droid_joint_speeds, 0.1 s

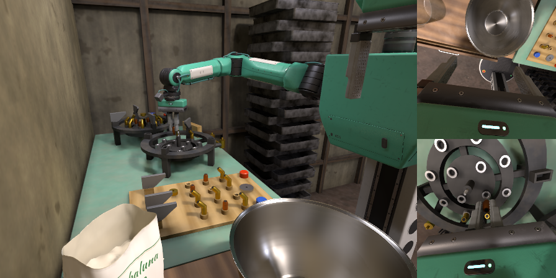R joints 115 69 -119 92 -81 84 -33, 575 -507 141, 0 0 -100, 80 -60 0, 13. L joints 137 51 -112 104 122 -98 50, 507 276 377, 0 0 -100, 0 -100 0, 110. Torso joints 571. Base. Camera 828 445 420, -38 -87 -32, -92 40 0

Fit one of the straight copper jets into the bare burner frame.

[-0.07, 0.02, -0.01, 0.01, -0.03, -0.08, 0.00, 1.00, 0.00, 0.00, 0.00, 0.00, 0.00, 0.00, 0.00, 0.00, 0.000, 0.000, 0.000, 0.00]
